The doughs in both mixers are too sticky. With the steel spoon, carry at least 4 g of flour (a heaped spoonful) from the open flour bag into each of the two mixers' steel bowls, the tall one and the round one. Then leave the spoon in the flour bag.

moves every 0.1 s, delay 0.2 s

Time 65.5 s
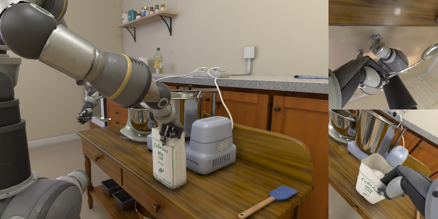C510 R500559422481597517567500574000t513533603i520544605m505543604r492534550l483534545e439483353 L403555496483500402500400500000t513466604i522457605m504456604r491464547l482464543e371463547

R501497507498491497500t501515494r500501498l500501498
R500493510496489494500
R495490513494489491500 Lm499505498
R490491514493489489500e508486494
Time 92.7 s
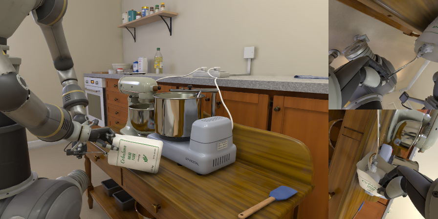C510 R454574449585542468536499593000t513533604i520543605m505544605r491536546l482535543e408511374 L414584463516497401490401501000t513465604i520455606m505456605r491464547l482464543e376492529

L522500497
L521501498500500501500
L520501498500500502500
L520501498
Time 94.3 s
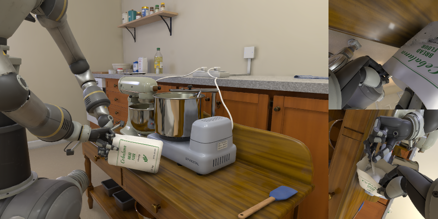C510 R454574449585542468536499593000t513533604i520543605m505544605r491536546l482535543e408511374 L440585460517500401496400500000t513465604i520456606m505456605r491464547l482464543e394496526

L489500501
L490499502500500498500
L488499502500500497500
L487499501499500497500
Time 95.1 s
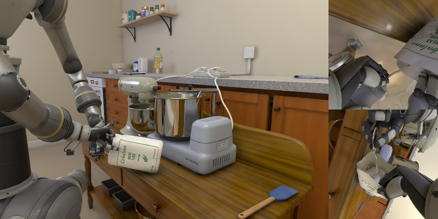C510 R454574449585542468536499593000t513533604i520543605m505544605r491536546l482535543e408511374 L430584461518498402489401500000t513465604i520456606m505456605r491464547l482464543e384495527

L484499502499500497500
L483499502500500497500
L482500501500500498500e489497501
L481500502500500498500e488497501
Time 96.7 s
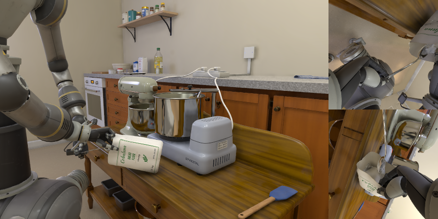C510 R454574449585542468536499593000t513533604i520543605m505544605r491536546l482535543e408511374 L413583463517495402481402501000t513465604i520456606m505456605r491464547l482464543e369494526

hold
hold
hold
Le490503494
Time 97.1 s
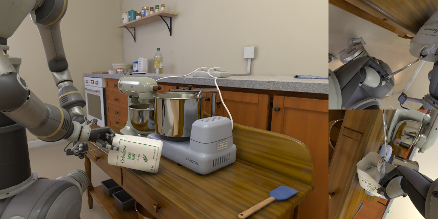C510 R454574449585542468536499593000t513533604i520543605m505544605r491536546l482535543e408511374 L413583463517495402481402501000t513465604i520456606m505456605r491464547l482464543e369494526

Le482506487
Le479507484
Le480507482
Le480508480
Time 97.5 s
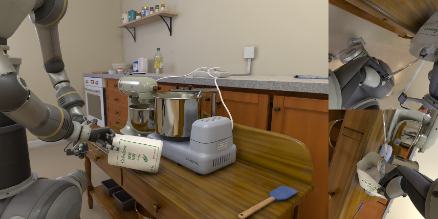C510 R454574448585542468536499593000t513533604i520543605m505544605r491536546l482535543e408511374 L413583463517495402481402501000t513465604i520456606m505456605r491464547l482464543e363495522

Le480509477
L500500499e481509474
Le483510472
Le485510470
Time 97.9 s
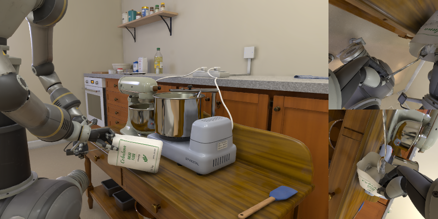C510 R454574448585542468536499593000t513533604i520543605m505544605r491536546l482535543e408511374 L413583463517495402481402501000t513465604i520456606m505456605r491464547l482464543e354499512

L498500500e488507475
L494500501e492502488
L487501502501500501500e492497497
L481501502501500502500
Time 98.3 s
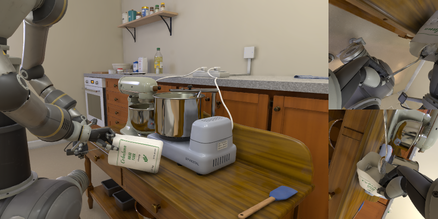C510 R454574448585542468536499593000t513533604i520543605m505544605r491536546l482535543e408511374 L412583463517496402481402501000t513465604i520456606m505456605r491464547l482464543e349502503

L478499503501499502500
L477497504501498502500
L479492506501496501500
L481485507500494499500
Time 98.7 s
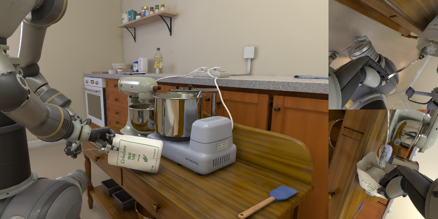C510 R454574449585542468536499593000t513533604i520543605m505544605r491536546l482535543e408511375 L403583465519498402485401499000t512465604i520456606m505456605r491464547l482464543e343498503

L485480507500492498500
L491478508500490498500
L499477508500487498500
L507476509500484499500
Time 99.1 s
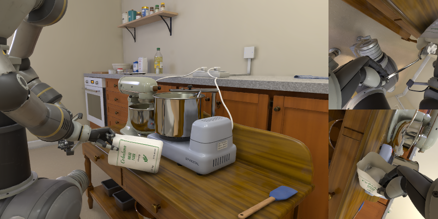C510 R454574449585542468536499593000t513533604i520543605m505544605r491536546l482535543e408511375 L397575468530498405483401497000t513465604i520456606m505456605r491464547l482464543e333490502

L512476509499482499500
L515476509499481499500
L517476509500481499500
L519476510500481499500
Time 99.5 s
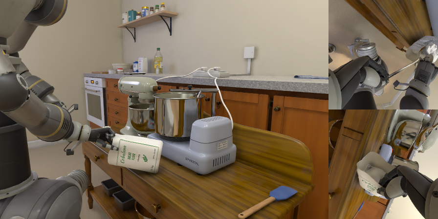C510 R454574449585542468536499593000t513533604i520543605m505544605r491536546l482535543e408511375 L402565472553497415483402493000t513465604i520456606m505456605r491464547l482464543e324483497

L521476510500481499500e488491484
L522476510500482500500e491493487
L523476511500482500500e493493492
L524478513500481499500e496494499
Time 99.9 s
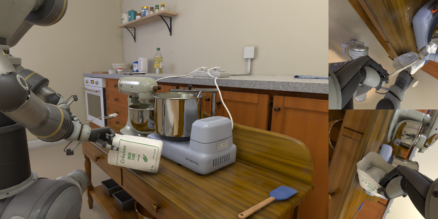C510 R454574448585542468536499593000t513533604i520543605m505544605r491536546l482535543e408511374 L412554477574497433486402488000t513465604i520456606m505456605r491464547l482464543e319479491

L526483513500481499500e500498504
L527487514500481500500e506502512
L528490514500482500500e505509499
L527492514500484499500
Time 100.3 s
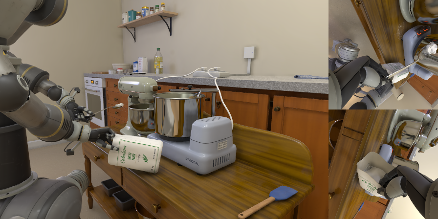C510 R454574448585542468536499593000t513533604i520543605m505544605r491536546l482535543e408512374 L423547484590497457489402484000t512465604i520456606m505456605r491464547l482464543e319478493

L527493514500484499500
L528494516500483500500e516534432
L529496520500482501500e526534439
L527499523499485501500e530530458
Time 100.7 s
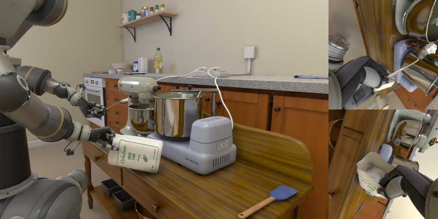C510 R454574448585542468536499593000t513533604i520543605m505544605r491536546l482535543e408511374 L435543491598496480492402482000t512465604i520456606m505456605r491464547l482464543e323489474

L522503525499490501500
L516507527499495501500
L513510529498498501500
L511509528497499501500
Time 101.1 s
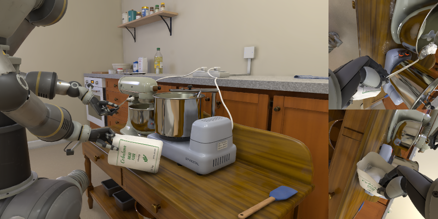C510 R454574449585542468536499593000t513533604i520543605m505544605r491536546l482535543e408511374 L445544502600497496496402482000t512465604i520456606m505456605r491464547l482464543e334500465

L508506524496499501500
Rt505517493i498493497m499492496 L505498515492500503500
L503491509487500505500
L502485505484500506500
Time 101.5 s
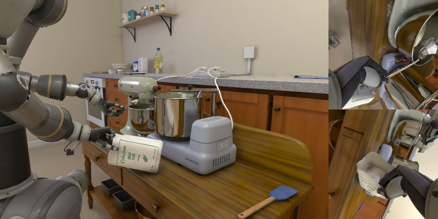C510 R454574449585542468536499593000t513533604i520543605m505544605r491536546l482535543e408511374 L449547512600499497499400490000t513465604i520456606m505456605r491464547l482464543e338503474

L502483504483500506500
L502482504483500506500
L502483506483500506500
L503483507482501506500
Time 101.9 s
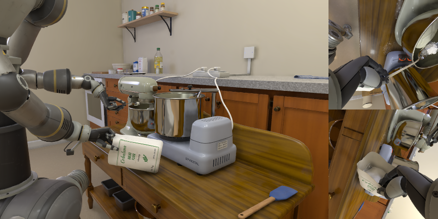C510 R454574449585542468536499593000t513533604i520543605m505544605r491536546l482535543e408511374 L450540514600508496508402515000t512465604i520456606m505456605r491464547l482464543e340503481

L503483509482501506500
L503484510483500506500e506494532
L504485511483500506500e508493533
L505486512482500506500
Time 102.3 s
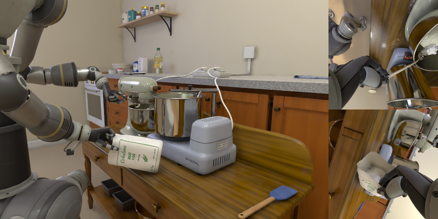C510 R454574449585542468536499593000t513533604i520543605m505544605r491536546l482535543e408511374 L451533518599515493517410541000t512465604i520456606m505456605r491464547l482464543e343502494

L505486513482500506500
L505487513483500506500
L505488514483500506500t502481492
L506489516483500506500
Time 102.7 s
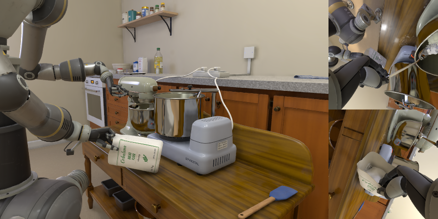C510 R454574449585542468536499593000t513533604i520543605m505544605r491536546l482535543e408511374 L453527523597522488525426563000t512465604i520456606m505456605r491464547l482464543e348499506

L506490517483500506500
L506492517483500506500
L506494518483500506500
L507496517484500505500
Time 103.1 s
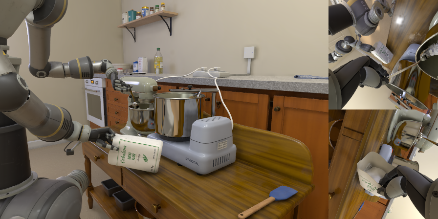C510 R454574449585542468536499593000t513533604i520543605m505544605r491536546l482535543e408511374 L455523530594527481531447579000t512466604i520457606m505456605r491464547l482464543e356497515

L506497515486500504500
L504499510490500503500
L502501506495500502500
hold
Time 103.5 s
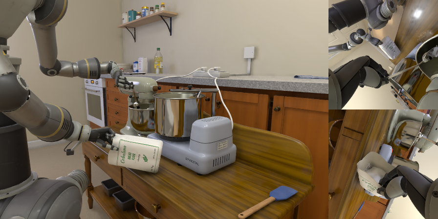C510 R454574449585542468536499593000t513533604i520543605m505544605r491536546l482535543e408511374 L457522536593529475534467588000t512465604i520457605m505455605r491464547l482464543e363496522

Rt504517493 L500501501
L500501500500500500500t504480491m499506497
hold
hold
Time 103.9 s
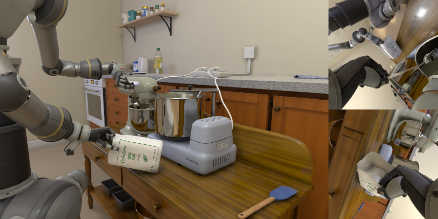C510 R454574449585542468536499593000t513533604i520543605m505544605r491536546l482535543e408511374 L458522537592529475534469589000t511465604i520457605m505455605r491464547l482464543e364496522

hold
hold
hold
hold
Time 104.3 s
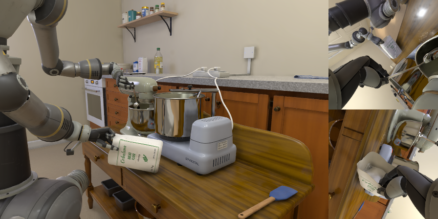C510 R454574449585542468536499593000t513533604i520543605m505544605r491536546l482535543e408511374 L458522537592529475534469589000t511465604i520457605m504455605r491464547l482464543e364496522

hold
hold
hold
hold
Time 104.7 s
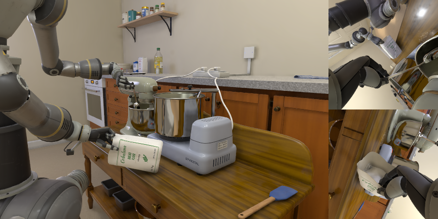C510 R454574449585542468536499593000t513533604i520543605m505544605r491536546l482535543e408511374 L458522537592529475534469589000t511465604i520457605m504455605r491464547l482464543e364496522

hold
L498499495503500499500
L496497490507500498500
L494495484512500496500
L493495480515500495500t505481491m500507496e478504482
L492496477517500494500
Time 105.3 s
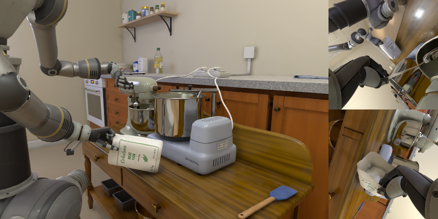C510 R454574449585542468536499593000t513533604i520543605m505544605r491536546l482535543e408511374 L456521534593529477533462586000t511465604i520457605m504455605r491464547l482464543e359496519

L492497477518500494500
L492498478517500494500
L493500479517500494500
L492502478517500494500
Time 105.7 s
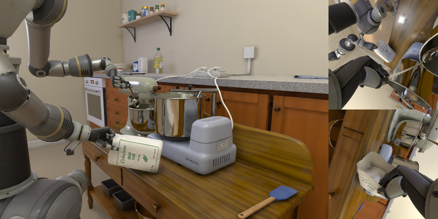C510 R454574449585542468536499593000t513533604i520543605m505544605r491536546l482535543e408511374 L453520525595525484529438573000t512466604i520457605m504455605r491464547l482464543e349497511

L491505475517500494500
L489510468517500494500e474497470
L487514461517500494500e468486477
L484517458517501494500e465478483
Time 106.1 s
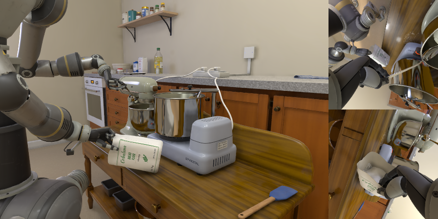C510 R454574449585542468536499593000t513533604i520543605m505544605r491536546l482535543e408511374 L449521514598520490522419555000t512466604i520457605m504456605r491464547l482464543e339497499

L482518459515503494500e470482477
L478517466511507495500e475483479
L474515473507511495500e477477492
L470515480504515496500
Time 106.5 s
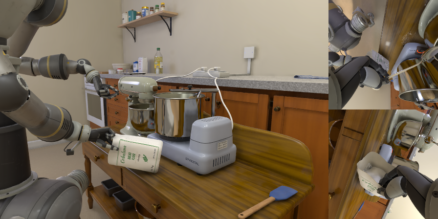C510 R454574449585542468536499593000t513533604i520543605m505544605r491536546l482535543e408511374 L442528497599513491515407534000t512466604i520457605m504456605r491464547l482464543e326489490

L469514484503517496500
L470514485503518496500
L471514486503519496500
L472514488502519496500
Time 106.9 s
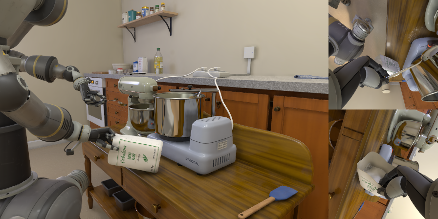C510 R454574449585542468536499593000t513533604i520543605m505544605r491536546l482535543e408511374 L429534488595508470516404525000t512466604i520457605m504456604r491464547l482464543e319477496

L473514489502518496500
L475515490503518496500
L476517490503518496500
L477520492503518496500
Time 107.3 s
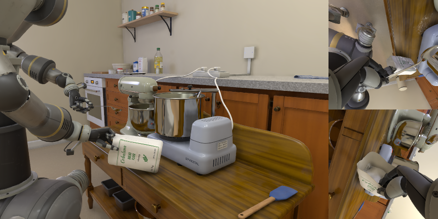C510 R454574449585542468536499593000t513533604i520543605m505544605r491536546l482535543e408511374 L417540482584504446516403517000t512466604i520457605m504456604r491464547l482464543e318471501

Rt503517492 L478523492503519496500
L479524493503519496500m500506498
L481523494502518496500
L483523494502518496500
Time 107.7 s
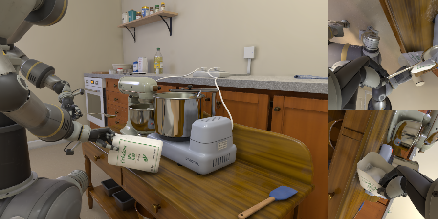C510 R454574449585542468536499593000t513533604i520543605m505544605r491536546l482535543e408511374 L406549477566502425514401509000t512466604i520457605m504456604r491464547l482464543e321474503

L484523494503518496500
L485523494503518496500
L487523494503517496500
L490523494503517497500
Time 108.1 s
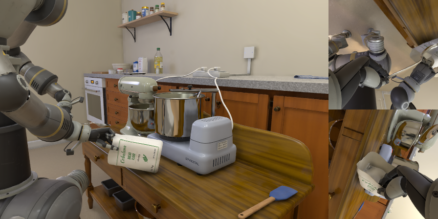C510 R454574449585542468536499593000t512533604i520543605m505544605r491536546l482535543e408511374 L398559474544502410509400503000t512466604i520457605m505456605r491464547l482464543e326479506

L493523493502515497500
L501525488501511497500
L509525484501506498500
L516521484501503499500
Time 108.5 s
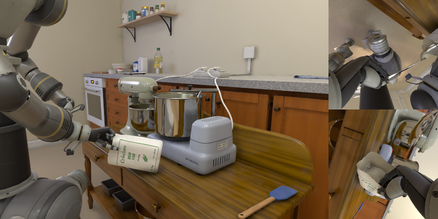C510 R454574449585542468536499593000t512533604i520543605m505544605r491536546l482535543e408511374 L393569471522503403504400498000t512466604i520457605m505456605r491464547l482464543e333486508

L519515487
L517509492
L512505496501500501500
L506502498
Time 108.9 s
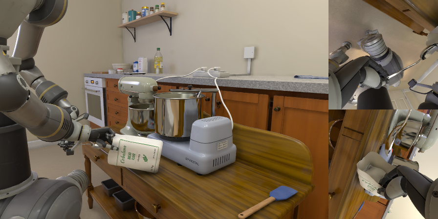C510 R454574449585542468536499593000t512533604i520543605m505544605r491536546l482535543e408511374 L400578465518503402503400498000t512466604i520457605m505456605r491464547l482464543e340494506

hold
hold
hold
L505501500
